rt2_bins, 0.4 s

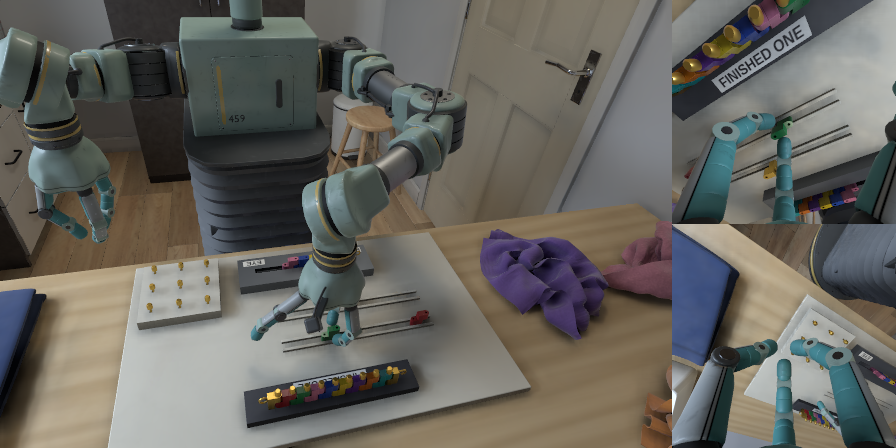R 418 -286 165, 0 0 -100, 1 100 0, 18, tips 0 -17 146, 14 9 146, -14 9 146. L 586 46 44, 0 0 -100, -1 -100 0, 86, tips 0 111 126, 18 -10 147, -18 -10 147. Base. Camera 987 -84 584, -75 24 -62, 26 96 6

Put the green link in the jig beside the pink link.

0 128 128 128 128 128 128 222 128 128 128 128 128 128 128 128 128 129 128 127 128 128 126 101 128 128 128 128 128 128 128 128 128 128 128 128
